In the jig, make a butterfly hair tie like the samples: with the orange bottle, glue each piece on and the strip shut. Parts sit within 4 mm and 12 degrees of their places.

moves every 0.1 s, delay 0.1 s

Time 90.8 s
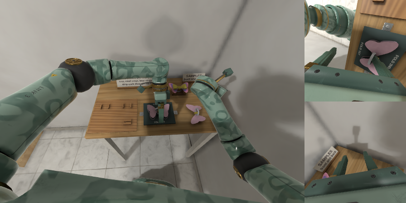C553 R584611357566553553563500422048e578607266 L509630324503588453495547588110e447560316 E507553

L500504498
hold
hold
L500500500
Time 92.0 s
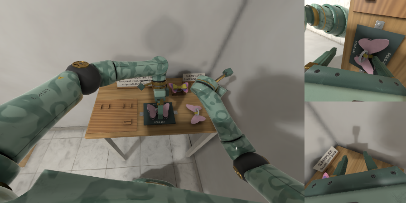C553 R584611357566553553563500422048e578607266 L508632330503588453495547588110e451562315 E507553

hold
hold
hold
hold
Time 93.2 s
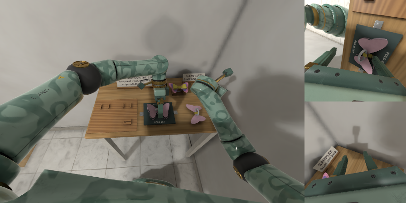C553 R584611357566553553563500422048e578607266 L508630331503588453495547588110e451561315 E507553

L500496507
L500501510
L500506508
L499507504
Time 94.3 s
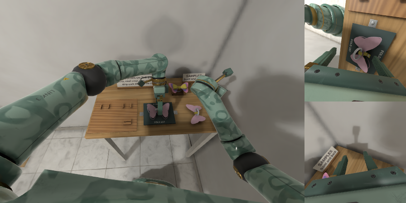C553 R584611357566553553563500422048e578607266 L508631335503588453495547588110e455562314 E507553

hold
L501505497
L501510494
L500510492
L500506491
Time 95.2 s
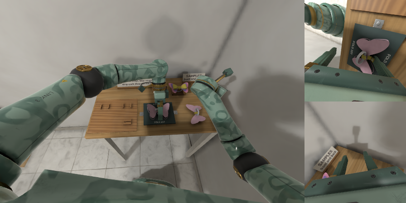C553 R584611357566553553563500422048e578607266 L508635330503588453495547588110e452564314 E507553

L500495496
L500494496500501500500
L500494496
L501495495
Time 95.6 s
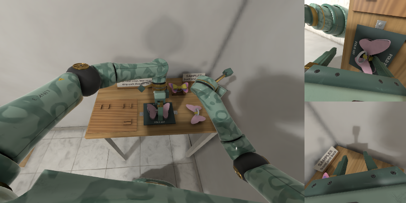C553 R584611357566553553563500422048e578607266 L508633329502588453496547588110e450563315 E507553

L501496495
L500496496
L500497497
L500497498
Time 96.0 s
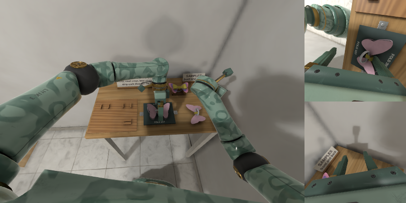C553 R584611357566553553563500422048e578607266 L509631328502588453496547588110e449562315 E507553

L500497498
L500496497
L500497496
L500498496e498495502
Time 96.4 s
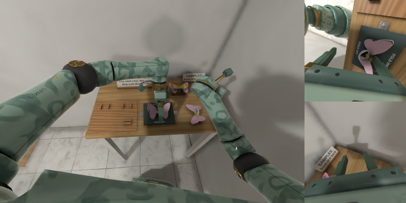C553 R584611357566553553563500422048e578607266 L509630327503588453496547588110e449561316 E507553

L500498496
L499498496
L500498495
L500499495
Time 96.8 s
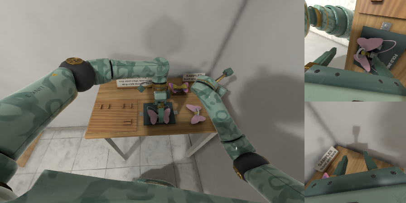C553 R584611357566553553563500422048e578607266 L509629325503588453496547588110e447559316 E507553

L500500497
L500502498
L500503499
L500502499
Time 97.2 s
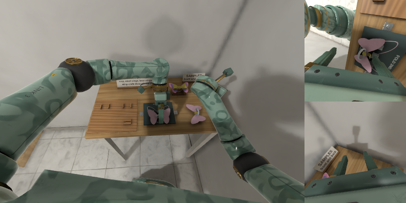C553 R584611357566553553563500422048e578607266 L509630324503588453496547588110e447560316 E507553

L500501499
hold
hold
hold
R490504496499495507497 L500489503
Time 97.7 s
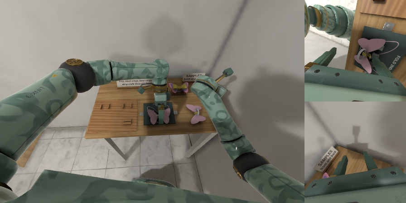C553 R584611357566553553563500422048e578607266 L509630324503588453496547588110e447560316 E507553

R479508492498490515496 L500479506501500500500
R472510488497487520500 L500482505508499501500
R467512487497485523497 L500492503517499501500
R465512486497484525500 L499499502524500502500
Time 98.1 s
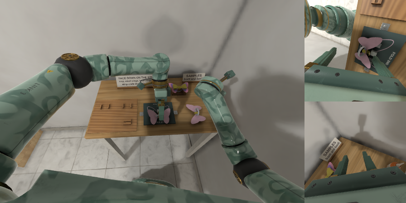C553 R577614354548566559571510431044e577610262 L509625326502591458495543590110e445556317 E507553

R465512485497484525497 L500502501529500502500
R466511485497484525500 L501504501531499502500
R466510485496483525497 L500504500530499502500
R465510485496483525500 L500503500526500501500
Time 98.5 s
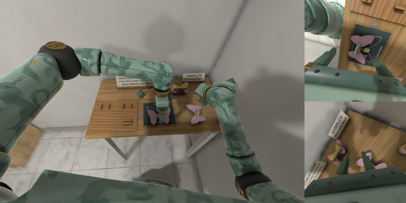C553 R561620348506578562577536448038e578613254 L509625327499600497493503600110e441549318 E507553

R465510484497484524497 L501502500521500501500
R466509483497484524500 L501501500514500501500
R467507483496484525497e502502488 L500500500507500501500
R468507484496484524500 L499500501503500500500
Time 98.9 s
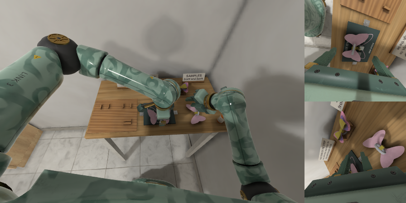C553 R546624341463576554571560464032e581614247 L509626327498596529493471596110e444545318 E507553

R471506486497486521497
R478504488498490516500
R485503491498493512497 L500499499
R492502495499495507500
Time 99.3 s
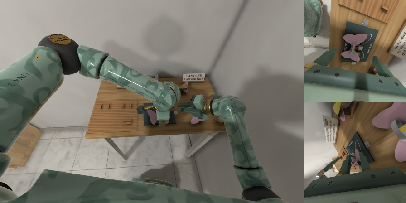C553 R534627335432562540556579473026e580615244 L509627327498595531493469595110e445545318 E507553

R496500498500497503497
R498500499
R499500499500500500497
R500500499
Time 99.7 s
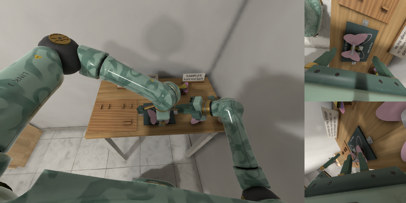C553 R532627333426557536551582475020e580616244 L509627327498595531493469595110e444545318 E507553

R500500500500500500497
hold
R500499500500500500497
R500499499
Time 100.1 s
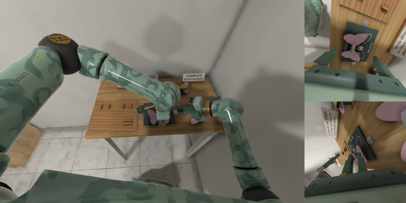C553 R532627333426557536551582475014e580616244 L509627327498595531493469595110e444545318 E507553

R500499499500500500497
hold
R500500500500500500497
hold
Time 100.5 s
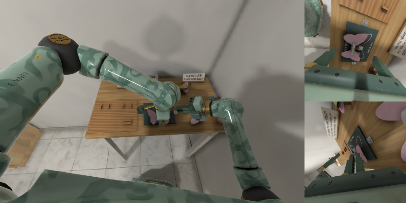C553 R532627333426557536551582475006e580616244 L509627327498595531493469595110e444545318 E507553

L501503499500500501497
L501509498501499501500
L501513498501499500497
L501513499
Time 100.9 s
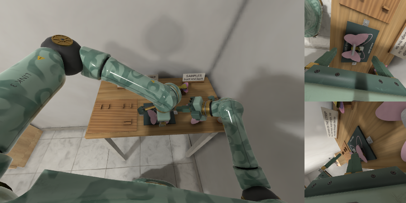C553 R532627333426557536551582475000e580616244 L509628327497595532493468595107e446546318 E507553

L500510501500500500497
L500509501
L500506502500500500497
L500503501
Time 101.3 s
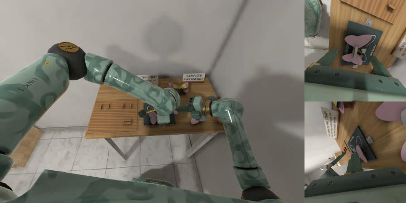C553 R532627333426557536551582475000e580616244 L510633327497595532493468595101e447550318 E507553

L500501500500500500497
hold
L500499499500500500497
hold
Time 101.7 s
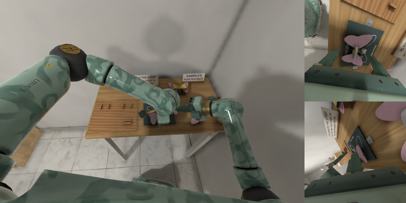C553 R532627333426557536551582475000e580616244 L510634327497595532493468595095e447551318 E507553

L499500500500500500497
hold
L500500500500500500497
hold
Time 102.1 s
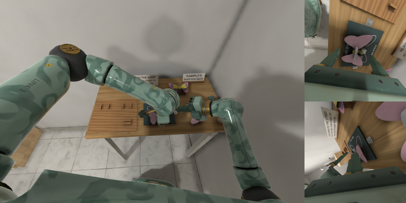C553 R532627333426557536551582475000e580616244 L510634327497595532493468595089e447551318 E507553

L500499499500500500497
hold
L500499500501500500496
hold
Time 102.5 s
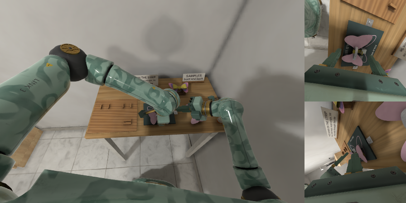C553 R532627333426557536551582475000e580616244 L510634327497595532493468595083e447551318 E507553

L500500499500500500496
hold
L500500500500500500496
hold
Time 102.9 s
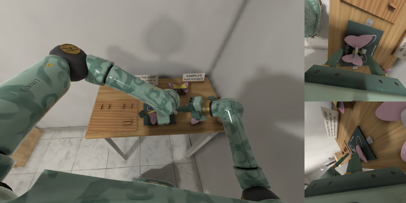C553 R532627333426557536551582475000e580616244 L510634327497595532493468594075e447551318 E507553

L500499500500500499496
hold
L500500499500500500496
L500500499
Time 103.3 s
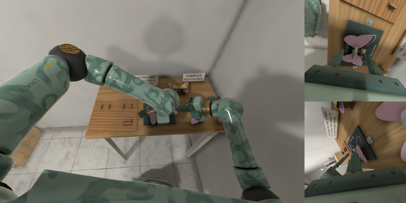C553 R532627333426557536551582475000e580616244 L510634327497595532493468594067e446551318 E507553

L500500499500500500496
hold
L499499500500500500496
L500499500
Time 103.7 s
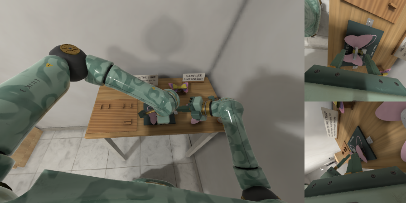C553 R532627333426557536551582475000e580616244 L510634327497595532493468594059e446551318 E507553

L500499500500500500496
L500500499
L500500499500500500496
hold
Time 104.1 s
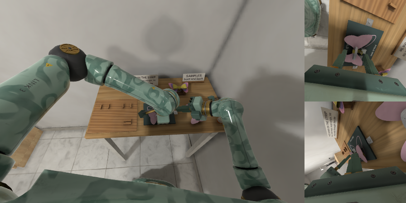C553 R532627333426557536551582475000e580616244 L510634327497595532493468594051e446551318 E507553

L500499500500500500496
hold
L500500500500500500496
hold
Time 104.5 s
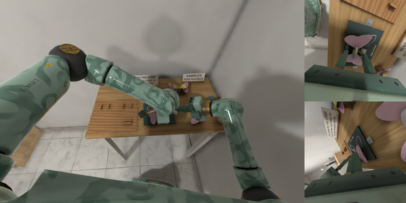C553 R532627333426557536551582475000e580616244 L510634327497595532493468594043e446551318 E507553

L500500499500500500496
hold
L499499500500500500496
hold
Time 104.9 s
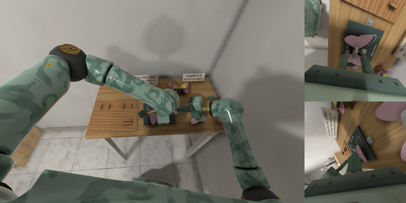C553 R532627333426557536551582475000e580616244 L510634327497595532493468594035e446551318 E507553

L500499500500500500496
hold
L500500499500500500496
L500500499
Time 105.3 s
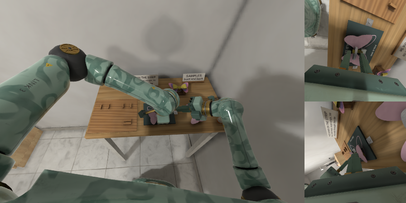C553 R532627333426557536551582475000e580616244 L510634327497595532493468594027e446551318 E507553

L500500499500500500496
hold
L500499500500500500496
hold
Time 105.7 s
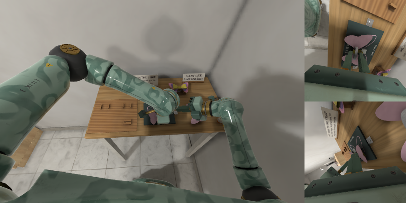C553 R532627333426557536551582475000e580616244 L510634327497595532493468594019e446551318 E507553

L500499500500500500496
hold
L500500500500500500497
hold
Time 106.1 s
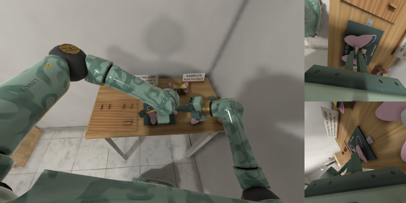C553 R532627333426557536551582475000e580616244 L510634327497595532493468595011e446551318 E507553

L500500499500500500497
hold
hold
hold
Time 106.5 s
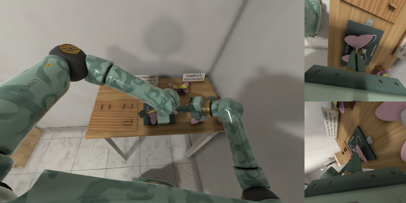C553 R532627333426557536551582475000e580616244 L510634327497595532493468595004e446551318 E507553

L499494499
L499488499500500500506
L500487502499500500500
L500489505498500500500
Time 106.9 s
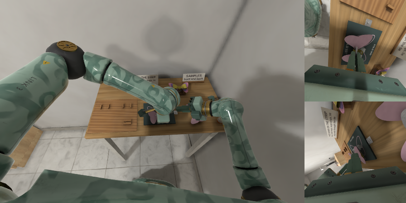C553 R532627333426557536551582475000e580616244 L510631327497595532493468595004e446549318 E507553

L499494510495501500500
L499498514492501499500
L499500515491501499500
L499501514492501499500
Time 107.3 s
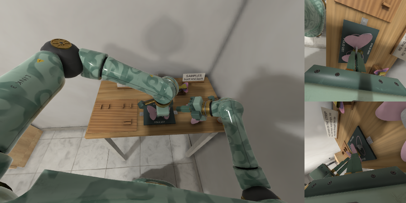C553 R532627333426557536551582475000e580616244 L509629332498597523494477597004e444548318 E507553

L499500511494501499500
L499500507496501499500
L500500504
hold
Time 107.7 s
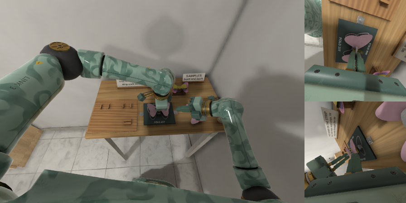C553 R532627333426557536551582475000e580616244 L509630336499599515495485599004e442550318 E507553

hold
hold
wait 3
L499502499
L499505499499500501500
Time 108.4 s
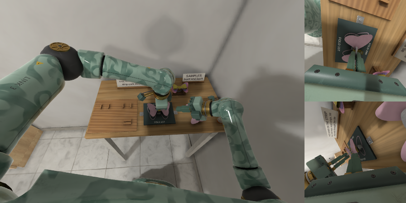C553 R532627333426557536551582475000e580616244 L509630336499599515495485599004e442550318 E507553

L499506500
R499500500 L499504500500500500500
R493503502 L499503500
R486506504e486503504 L500503500
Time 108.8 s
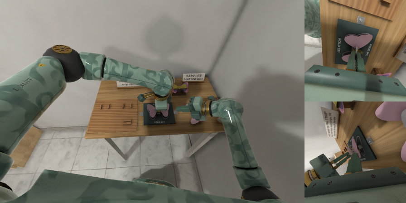C553 R531628333426557536551582475000e580616244 L508632336499599514495486599004e442552318 E507553

R481508506e481503505
R479509507
R481508506500501500500
R485507505
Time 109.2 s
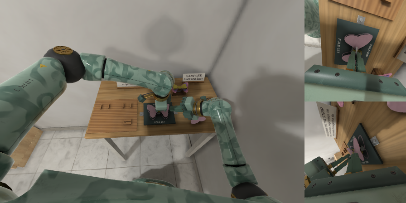C553 R523631336426557536551582475000e573616246 L509633336499599514495486599004e443552318 E507553

R490505503
R495502502
R498500501
R499500500
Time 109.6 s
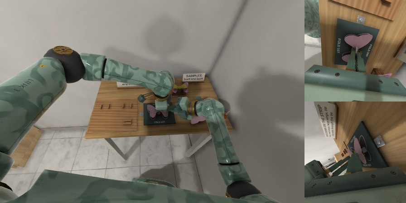C553 R520633337426557536551582475000e570617247 L509633336499599514495486599004e443552318 E507553

hold
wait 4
R498502501
R495505502
R495506502
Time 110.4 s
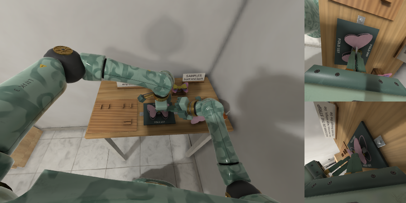C553 R519634338426557536551582475000e569617247 L509633336499599514495486599004e443552318 E507553

R497505502
R499504501
R500503500
R500502499
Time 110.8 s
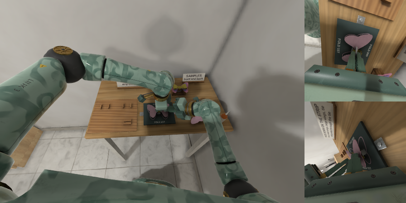C553 R518636339426557536551582475000e568617248 L509633336499599514495486599004e443552318 E507553

hold
hold
hold
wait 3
L500500499500500500540
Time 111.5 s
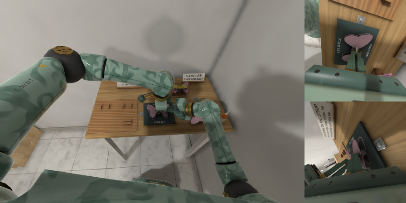C553 R518637339426557536551582475000e568617248 L509633336498599514495486599004e443552318 E507553

L500500499500500500540
L500499500500500500540
L500499500500500500540
L500499500500500500540
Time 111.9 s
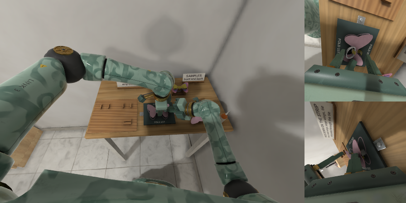C553 R518637339426557536551582475000e568617247 L509633336498599514495486599075e443552318 E507553

L500500499500500500526
hold
hold
L499495500
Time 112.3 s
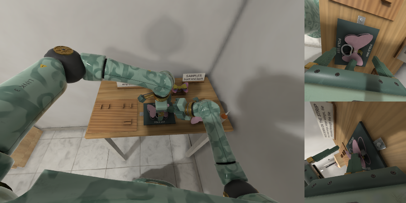C553 R518637339426557536551582475000e568617247 L509633336498599514495486599110e443552318 E507553

L499488500
L500486500496500499500
L501491498490500499500
L500497497486500499500
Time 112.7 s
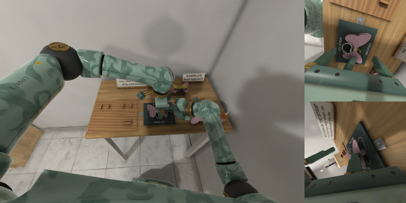C553 R518637339426557536551582475000e568617248 L508629336499600510495490599110e442550318 E507553

L500498496484500499500
L500497496482500499500
L500496496482500499500
L500497496482500499500
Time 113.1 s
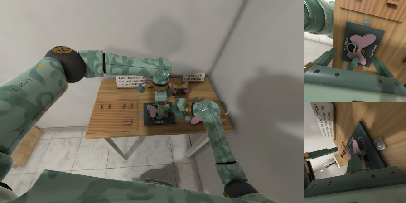C553 R518637339426557536551582475000e568617248 L508628335501599484495516599110e443552318 E507553

L500497497483500499500
L501497497484500499500
L500497497486500499500
L500502497489500500500
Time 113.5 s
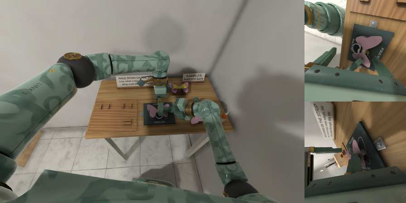C553 R518637339426557536551582475000e568617247 L509627333502592460495540592110e448556317 E507553

L500509497494500500500
L500512498
L500512499
L500509499
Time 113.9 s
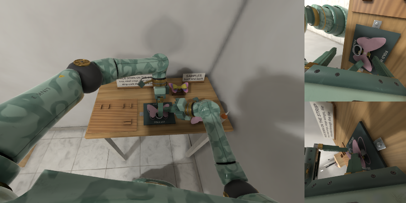C553 R518637339426557536551582475000e568617248 L508630332503588453496547588110e452560315 E507553

hold
L500501500
hold
hold
hold
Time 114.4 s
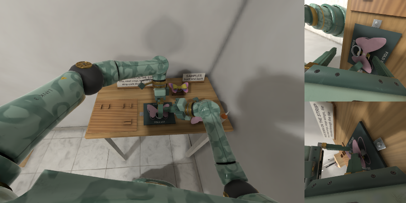C553 R518637339426557536551582475000e568617248 L509632332503588453495547588110e453562315 E507553

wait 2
R505494498 L499491505
R512486497 L497482510501500500500
R524478494e517498498 L495483509505500500500
R533475491500501498500e523497495 L494489505510500501500
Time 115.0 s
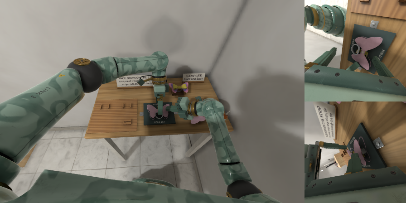C553 R521633338426557536551582474000e570617247 L508628335503589455495545589110e453559315 E507553

R534481491500507491500e521498492 L491492502515500501500
R532488494501513484500e514499490 L489492502518500501500e470480505
R530492495501516479500e508501491 L487493501518500501500
R530494495501518478500e503501494 L488494500518499501500
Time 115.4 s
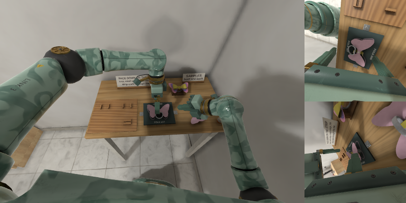C553 R536626335442568546560573468000e578616244 L504624336501597477495523597110e442553318 E507553

R532495495501518477500e499501496 L489495499518500501500
R533494495501518477500e496501498 L489495498518500501500
R532493494500519477500e492501500 L490496498518500501500
R532493493500519477500e489502502 L491497498518500501500
